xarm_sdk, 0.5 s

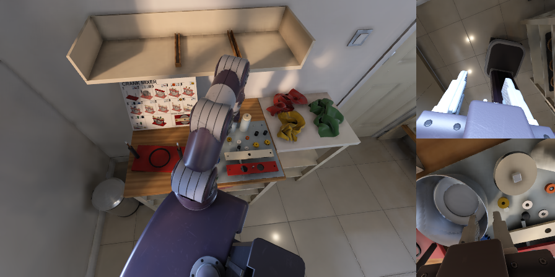R 101 -612 127, 11 5 -99, -93 -36 -12, 26. L 260 249 293, 0 0 -100, 0 -100 0, 60. Base. Head -67 58. Camera -32 -65 894, 21 -48 -85, -92 -40 0
right.set_servo_cartesian([100.6, -612.2, 127.3, -173.1, 0.3, -69.0])
right.set_gripper_position(233)
left.set_servo_cartesian([259.8, 248.6, 293.1, -180.0, 0.1, 0.0])
left.set_gripper_position(543)
base.move(0.0, 0.0, 0.0)
head.move(-66.5, 58.0)

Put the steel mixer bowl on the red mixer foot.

right.set_servo_cartesian([102.0, -611.4, 127.3, -173.1, 0.3, -69.0])
left.set_servo_cartesian([259.5, 248.6, 293.1, -180.0, 0.0, 0.0])
base.move(0.1, 0.1, 0.0)
head.move(-66.4, 58.0)
